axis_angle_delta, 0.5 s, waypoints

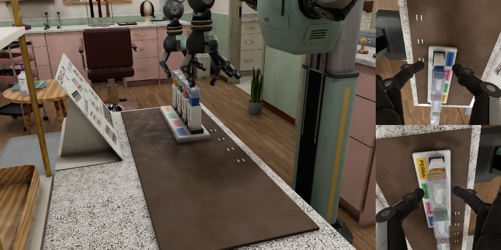R 459 -142 933, -2 0 -100, -100 2 2, 45, tips 0 -32 145, 23 100 132, 0 30 146, -23 102 130. L 459 182 977, 0 0 -100, 100 -2 0, 45, tips 0 32 145, 23 -103 129, 0 -31 147, -23 -98 133. Base. Camera 757 1137 1231, -24 -90 -37, -96 26 -3

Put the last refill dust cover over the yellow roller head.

right position: -2.6 -3.0 5.1; gripper: 4.9; thumb: 0.0 -0.2 0.0; index: 0.0 0.3 -0.3; middle: 0.0 0.2 0.0; ring: 0.0 0.0 0.0
left position: 0.0 0.0 0.0; gripper: 4.5; thumb: 0.0 0.0 0.0; index: 0.0 0.0 0.0; middle: 0.0 0.0 0.0; ring: 0.0 -0.5 -0.5
base: 0.0 0.0 0.0
